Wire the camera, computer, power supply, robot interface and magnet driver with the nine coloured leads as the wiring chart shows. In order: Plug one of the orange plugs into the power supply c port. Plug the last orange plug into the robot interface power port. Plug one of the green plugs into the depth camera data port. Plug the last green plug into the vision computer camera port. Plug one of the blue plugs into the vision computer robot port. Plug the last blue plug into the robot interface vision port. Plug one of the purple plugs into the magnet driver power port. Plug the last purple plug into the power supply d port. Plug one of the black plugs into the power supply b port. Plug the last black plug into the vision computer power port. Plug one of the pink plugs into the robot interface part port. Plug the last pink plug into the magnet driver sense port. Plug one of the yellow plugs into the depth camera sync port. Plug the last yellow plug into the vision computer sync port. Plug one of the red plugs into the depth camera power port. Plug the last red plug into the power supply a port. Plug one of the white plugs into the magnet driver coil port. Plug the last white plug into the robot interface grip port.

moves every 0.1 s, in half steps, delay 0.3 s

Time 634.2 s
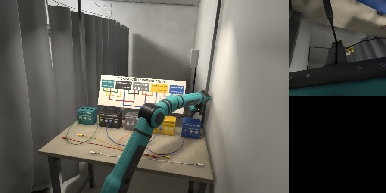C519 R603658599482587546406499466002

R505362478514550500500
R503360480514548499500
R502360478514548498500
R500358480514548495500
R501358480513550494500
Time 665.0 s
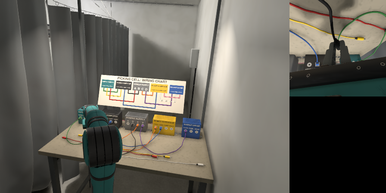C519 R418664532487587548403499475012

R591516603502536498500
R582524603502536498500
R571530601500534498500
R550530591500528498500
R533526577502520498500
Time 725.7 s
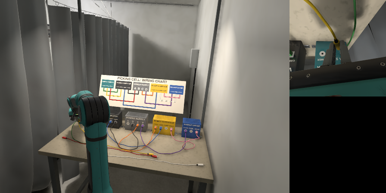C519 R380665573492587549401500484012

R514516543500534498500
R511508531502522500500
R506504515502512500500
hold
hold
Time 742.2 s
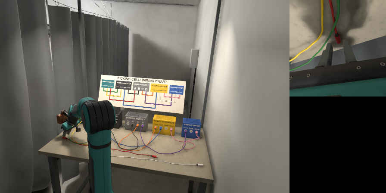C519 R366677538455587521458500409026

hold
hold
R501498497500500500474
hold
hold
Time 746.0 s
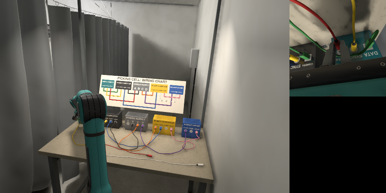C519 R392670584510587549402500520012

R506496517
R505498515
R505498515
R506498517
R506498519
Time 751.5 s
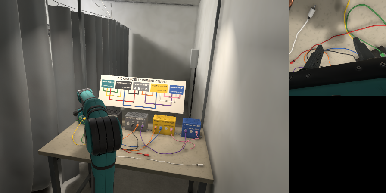C519 R424651520514598515430499571074

R628514463507548485500
R629514464506548485500
R628514462505546485500
R628514463504546484500
R627514462503548484500
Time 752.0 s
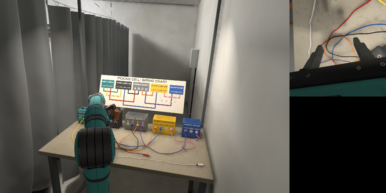C519 R450654513526596513458500591074

R627514461502548484500
R626514461501548484500
R627512460500548484500
R625514460498548484500
R619512462497544484500
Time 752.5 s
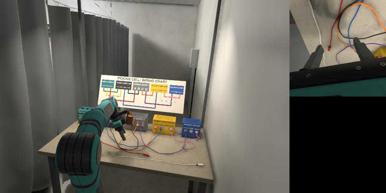C519 R476658506538592504490500600074

R607510464496540484500
R573506475496528489500
hold
hold
hold
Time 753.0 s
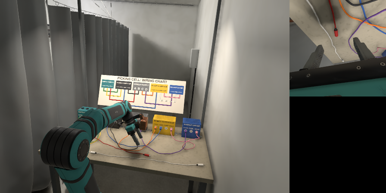C519 R501661498546588490522500598074

hold
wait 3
R500500500
hold
hold
hold
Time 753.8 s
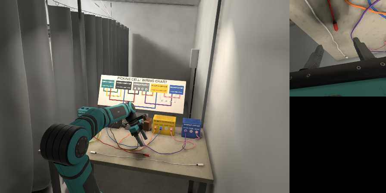C519 R506661497548587485529501596074

R507538494502502499460
R516576489502502499460
R519600488502504499464
R519596488
R516576491
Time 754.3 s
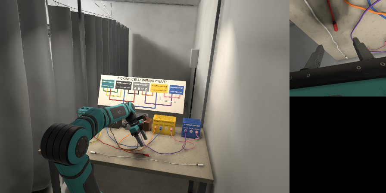C519 R506663497548587485529500596061

R512556492
R507532496
hold
hold
R499500498500500500474
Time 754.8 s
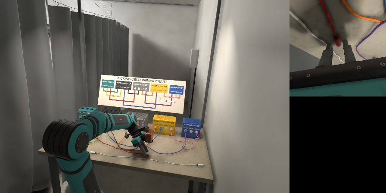C519 R510681495548587485531500595025

hold
R499498498
hold
hold
hold
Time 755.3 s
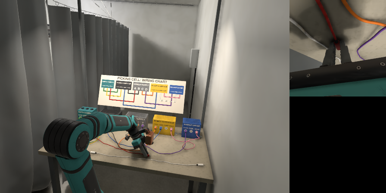C519 R510683495548587485531500595012

R498474501500494500500
R497450505500484500500
R489432518500472500500
R480430533500462500500
R473436548500454500500
R466444557502452500500
R461454563502452500500
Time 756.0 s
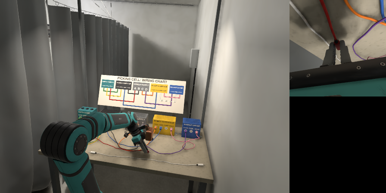C519 R509676497549587490521500598012

R459462568502452500500
R456470569500452500500
R455474572502450500500
R454480573502450500500
R452486575501450502500
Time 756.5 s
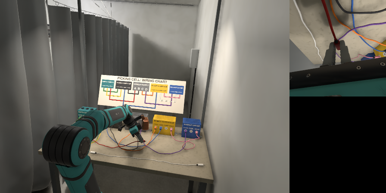C519 R502665509550586506487500599012

R451492575502452501500
R449496575502452501500
R449498573502452501500
R449500575502452501500
R449502574502452501500
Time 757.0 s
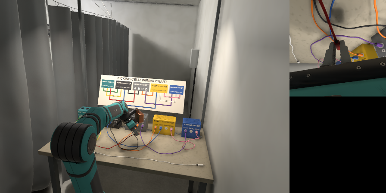C519 R492662525545586523454500589012

R449504574502450501500
R448506574502450501500
R449510573500450500500
R452512573500452500500
R455514573501452502500
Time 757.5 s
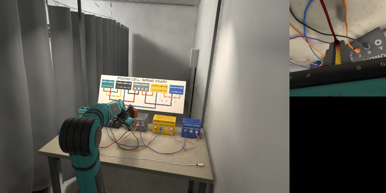C519 R482663540534586537426500568012

R463518576501452502500
R472522577501452502500
R486524575503458501500
R498522567503466501500
R504514547503478501500
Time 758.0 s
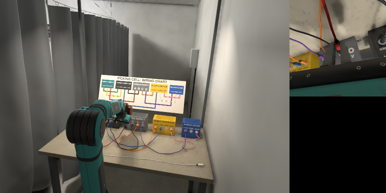C519 R472666556520587546408500539012

hold
hold
hold
hold
R500500508498500498500
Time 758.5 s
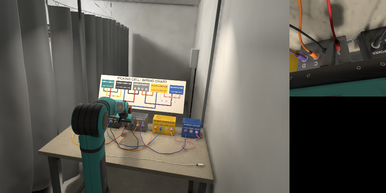C519 R472669567510586549402499520012

R502502518
R503502524
R505500524
R504496520
R504496518
R503498514
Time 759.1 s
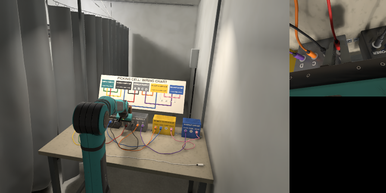C519 R472670569510587549402500520012

R503498516
R504498518
R504498520
hold
hold
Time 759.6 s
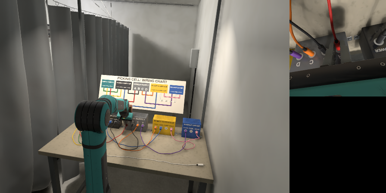C519 R473670572510587548402500520012

R499498506
R498500500
R498500498
R497498495
hold
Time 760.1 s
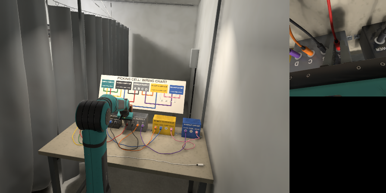C519 R473670574510588547402500520012

hold
hold
R499498494500500500510
hold
R499498496
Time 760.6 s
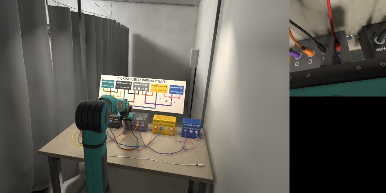C519 R473670573511587549402501520012

hold
R506482489500502500500
R516454470500508500500
R539438445500516500537
R567444424500526500500
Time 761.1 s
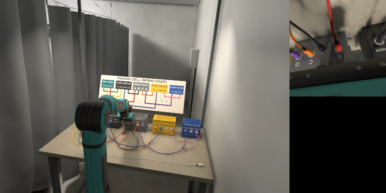C519 R473670573511587549402501520022

R591462409500534500500
R605480403500538500500
R612488400500540500500
R613494400499540498500
R613498402499540498500
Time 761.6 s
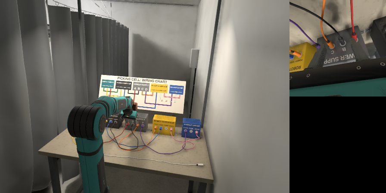C519 R484661560517587547406500535059

R613498402499540498500
R613500402499542498500
R613498399499542498500
R614498400499542498500
R614500399499540499500
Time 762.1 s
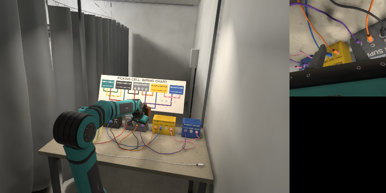C519 R507660540529587540420499559059

R614500400499540499500
R612498399499540499500
R613498401500542497500
R612500401498542496500
R612502400498542496500
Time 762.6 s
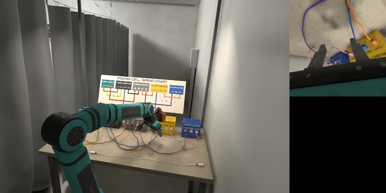C519 R531660520539587530440499580059

R612504399498540499500
R610508397498540499500
R610514398498540499500
R608524400499542497500
R609534402499542498500
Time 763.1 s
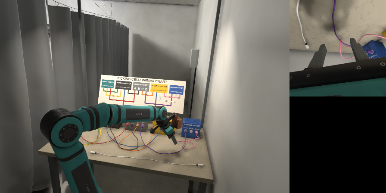C519 R554660500546587518465500594059

R600540407498540498500
R590544417498536498500
R567538436498526498500
R540524462498516498500
R516510482
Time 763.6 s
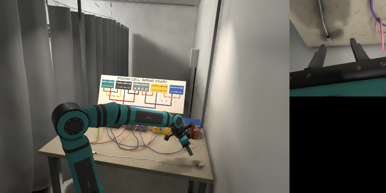C519 R575666481550587504493500600059

hold
hold
hold
R514522498500498500466
R528544497
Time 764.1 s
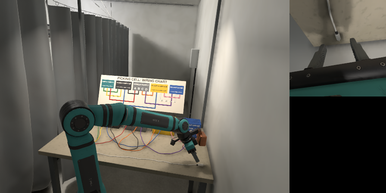C519 R582670475550586499502500600059

R534556497500498502500
R532554497
R522542498
R516532498502498500500
R510518498
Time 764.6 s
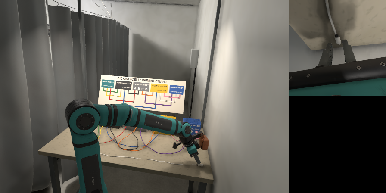C519 R587677474550587499501501600025

hold
hold
R498498498500500500475
hold
hold
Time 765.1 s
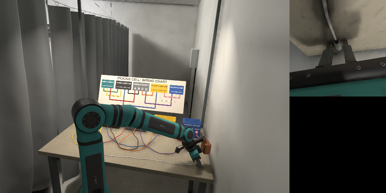C519 R590683474549587500500500600025

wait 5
R498496498
R496496498
hold
hold
hold
R500472502500494498500
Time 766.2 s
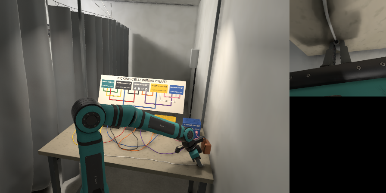C519 R589683474549587500500500600012

R500448506500484498500
R498430520500472500500
R499426536500462500500
R498434552500456500500
R500438564502454500500
R500450573502452500500
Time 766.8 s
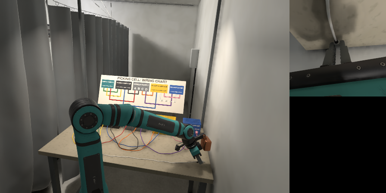C519 R589677475550587503493500600012

R500458579502452501500
R500468582502452501500
R499476586502452501500
R498484589502452501500
R499492590500452500500
